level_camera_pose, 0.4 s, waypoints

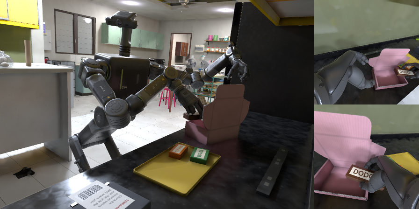R 211 250 945, 49 85 21, 40 0 -92, 44, tips 15 16 124, 24 75 126, 7 75 126, -10 42 56, -22 42 51. L 435 89 1153, -48 74 -47, -70 0 72, 60, tips 15 -9 124, 24 -84 126, 6 -84 125, -10 -40 66, -21 -39 60. Base. Camera 371, 2 23 97, 100 -8 0
R553563486549585521540500408044t500500500i500500500m500500500r500500500l500500500 L609522538452574453430500572060t500500500i500500500m500500500r500500500l500500500 B500500500

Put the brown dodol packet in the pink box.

R576564498544585530555500417029t501512498i500494499m500494499l501500500
